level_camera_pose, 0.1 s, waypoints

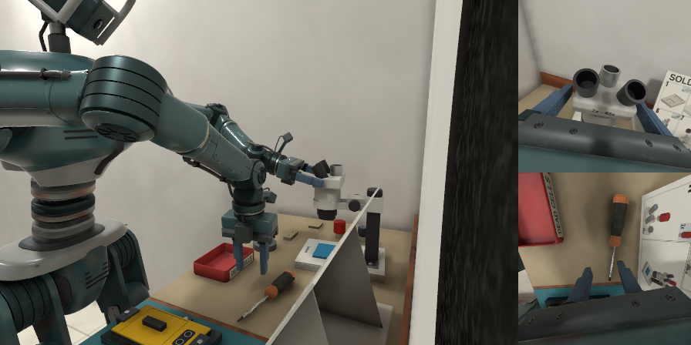R -22 324 631, 2 100 8, 94 1 -33, 45. L 175 178 851, 90 25 -36, -37 0 -93, 110. Base. Camera 418, 0 18 98, 100 2 0
R494581408502600508594501467045 L544545463590525464463500407110 B500500500

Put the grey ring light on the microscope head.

L534542468590525464463500407110
